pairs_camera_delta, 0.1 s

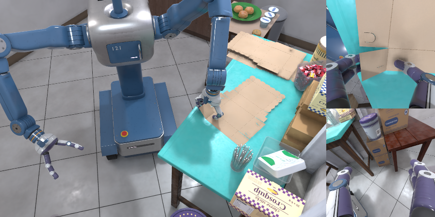R -398 221 1035, 75 66 7, -62 74 -27, 126, tips 0 -75 146, 12 74 147, -12 74 147. L 206 19 1140, 1 61 79, 66 59 -46, 56, tips 0 37 136, 12 -36 136, -12 -36 136. Camera 1618, -2 -62 -78

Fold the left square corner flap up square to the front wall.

R: position x=+0 y=+0 z=+0 rotation rx=-0.1 ry=+0.0 rz=-0.1 | L: position x=+4 y=+7 z=+2 rotation rx=+1.4 ry=-1.2 rz=+0.7 grip=-4 thumb thumb_x=+0 thumb_y=-4 thumb_z=-1 index index_x=+0 index_y=+2 index_z=+0 middle middle_x=+0 middle_y=+2 middle_z=+0
